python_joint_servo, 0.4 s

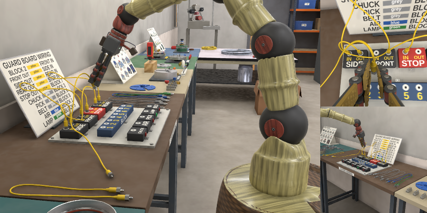R joints 55 13 22 73 25 55 -46, 515 -529 1063, 46 -7 -89, -33 -94 -10, 12. Torso joints 91. Base. Camera 573 812 1322, -22 -94 -27, -97 22 1
arm.servo_j([0.963, 0.229, 0.379, 1.275, 0.430, 0.956, -0.801])
arm.gripper.move(0.012)
torso.move(0.091)
base.move(0.000, 0.000, 0.000)

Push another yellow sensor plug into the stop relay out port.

arm.servo_j([1.075, 0.309, 0.434, 1.190, 0.715, 0.777, -1.113])
arm.gripper.move(0.000)
